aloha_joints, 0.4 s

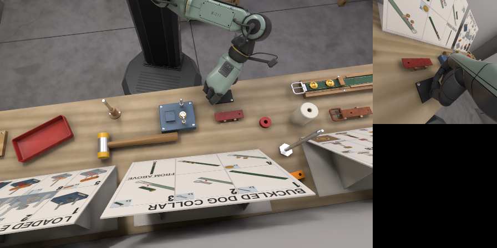R joints -64 18 82 -43 -104 87, 428 385 7, 5 -8 -100, 84 -54 9, 0, tips 22 47 129, 25 63 131, 8 52 86, -13 48 76. Torso joints 710. Base. Camera 793 344 708, -33 -7 -94, -17 98 -1
[-1.116, 0.320, 1.434, -0.752, -1.819, 1.512, 0.00, 0.022, 0.047, 0.129, 0.025, 0.063, 0.131, 0.008, 0.052, 0.086, -0.013, 0.048, 0.076, 0.710, 0.000, 0.000, 0.000]

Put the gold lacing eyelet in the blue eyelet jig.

[-1.112, 0.327, 1.519, -0.770, -1.884, 1.442, 0.00, 0.023, 0.049, 0.127, 0.025, 0.061, 0.130, 0.008, 0.053, 0.082, -0.013, 0.050, 0.073, 0.710, 0.000, 0.000, 0.000]
